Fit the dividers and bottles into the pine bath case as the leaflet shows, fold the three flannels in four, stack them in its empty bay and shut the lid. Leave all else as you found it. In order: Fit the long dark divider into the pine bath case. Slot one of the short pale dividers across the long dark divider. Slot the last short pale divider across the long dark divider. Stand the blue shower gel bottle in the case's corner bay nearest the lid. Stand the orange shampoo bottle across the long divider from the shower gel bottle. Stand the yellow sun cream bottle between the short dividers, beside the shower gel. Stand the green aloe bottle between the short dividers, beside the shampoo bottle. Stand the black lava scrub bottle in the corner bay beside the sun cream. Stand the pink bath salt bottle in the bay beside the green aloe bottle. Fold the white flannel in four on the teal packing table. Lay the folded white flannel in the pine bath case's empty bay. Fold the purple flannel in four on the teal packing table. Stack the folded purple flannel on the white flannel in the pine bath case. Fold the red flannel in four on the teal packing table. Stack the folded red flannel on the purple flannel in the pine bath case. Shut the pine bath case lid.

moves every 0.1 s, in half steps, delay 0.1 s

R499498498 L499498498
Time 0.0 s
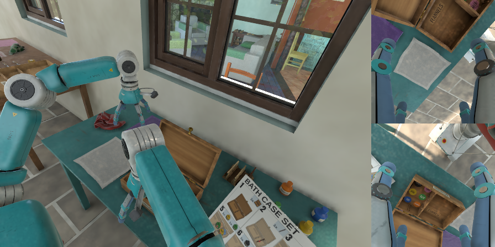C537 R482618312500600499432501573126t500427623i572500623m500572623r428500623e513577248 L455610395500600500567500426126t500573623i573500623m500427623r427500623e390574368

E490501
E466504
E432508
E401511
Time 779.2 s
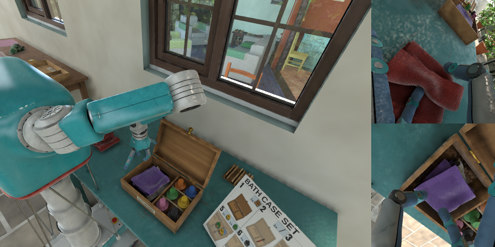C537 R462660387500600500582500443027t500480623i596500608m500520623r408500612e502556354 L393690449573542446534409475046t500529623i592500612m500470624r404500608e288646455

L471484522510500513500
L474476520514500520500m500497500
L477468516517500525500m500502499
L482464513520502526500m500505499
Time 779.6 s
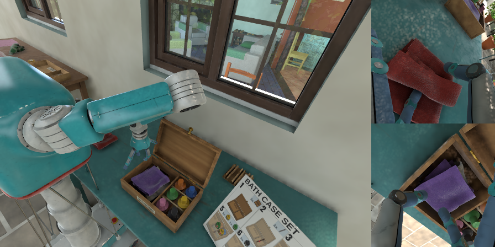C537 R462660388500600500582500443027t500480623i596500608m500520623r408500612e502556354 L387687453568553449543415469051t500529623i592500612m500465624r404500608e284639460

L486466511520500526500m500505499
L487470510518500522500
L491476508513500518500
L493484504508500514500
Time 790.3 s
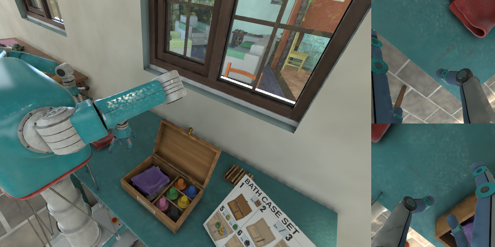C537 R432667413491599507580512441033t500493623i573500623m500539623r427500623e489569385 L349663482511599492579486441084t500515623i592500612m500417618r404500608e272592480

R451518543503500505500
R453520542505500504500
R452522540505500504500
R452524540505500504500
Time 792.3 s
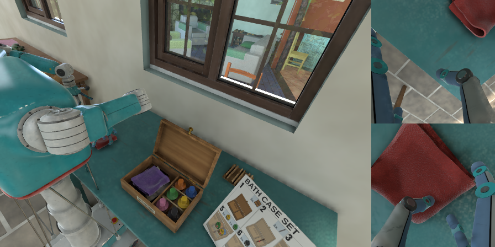C537 R397692445481597515578525442033t500493623i573500623m500539623r427500623e458599405 L349662482511599492579486441084t500515623i593500612m500417618r404500608e272592480

hold
R500502500
R500506500
R499508498
R499508498
R499508498
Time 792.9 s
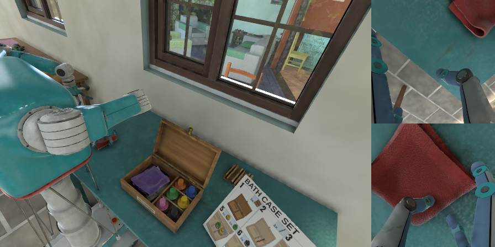C537 R397694445481597515578525442033t500493623i573500623m500539623r427500623e457600405 L349662482511599492579486441084t500515623i593500612m500417618r404500608e272592480

R499508498
R499508498
R499506498
R500502500
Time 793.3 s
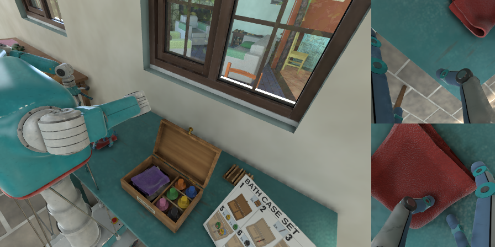C537 R397696445481597515578525442033t500493623i573500623m500539623r427500623e457601405 L349662482511599492579486441084t500515623i593500612m500417618r404500608e272592480

R500500500
hold
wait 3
Rt500501500m500494502
Rm500495502
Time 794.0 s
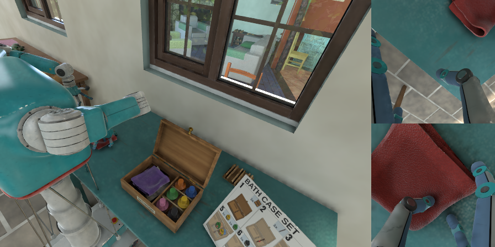C537 R397697445481597515578525442033t500494623i573500623m500539623r427500623e456602405 L349662482511599492579486441084t500515623i593500611m500417618r404500608e272592480

Rm500495502
Rm500495502
Rm500495502
Rm500495501
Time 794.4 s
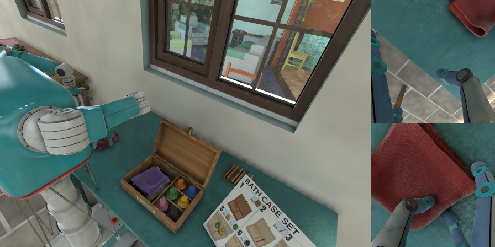C537 R397697445481597515578525442026t500494623i573500623m500534626r427500623e456602405 L349662482511599492579486441084t500515623i593500611m500417618r404500608e272592480

Rm500493500
Rm500492500
Rm500492499
Rm500491499
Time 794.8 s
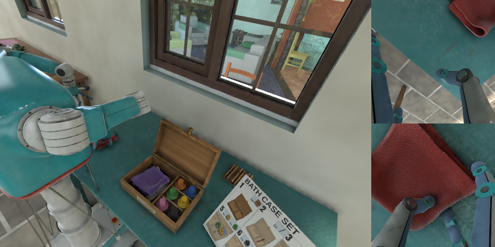C537 R397697445481597515578525442019t500494623i573500623m500527627r427500623e456602405 L349662482511599492579486441084t500515623i593500611m500417618r404500608e272592480

Rm500491498
Rm500491498
Rm500491498
Rm500491498
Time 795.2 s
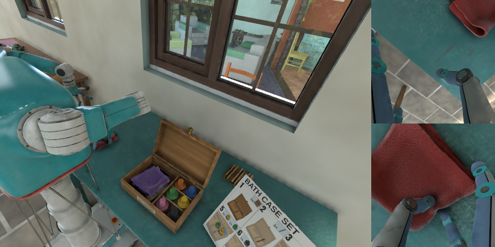C537 R397697445481597515578525442012t500494623i573500623m500519626r427500623e456602405 L349662482511599492579486441084t500515623i593500611m500417618r404500608e272592480

Rm500491497
Rm500490497
Rm500490497
Rt500502499
Rm500489496
Rm500489495
Rm500489495
hold
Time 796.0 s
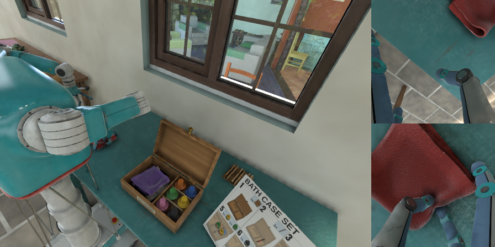C537 R397697445481597515578525442009t500492624i573500623m500514625r427500623e456602405 L349662482511599492579486441084t500515623i594500611m500417618r404500608e272592480

hold
R499496498
R501492497
R504486495499498498500
R507480491
R507472489497500499500
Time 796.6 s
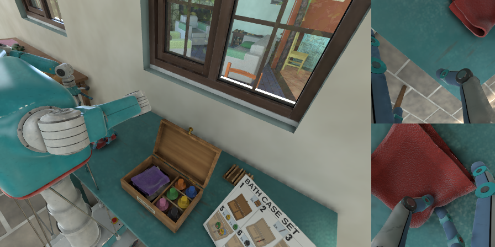C537 R397695444481597515578524443008t500492624i573500623m500513625r427500623e457601405 L349662482511599492579486441084t500515623i594500611m500417618r404500608e272592480

R511468487497500499500
R516468484498500497500
R518470480498500497500
R520474479496500498500
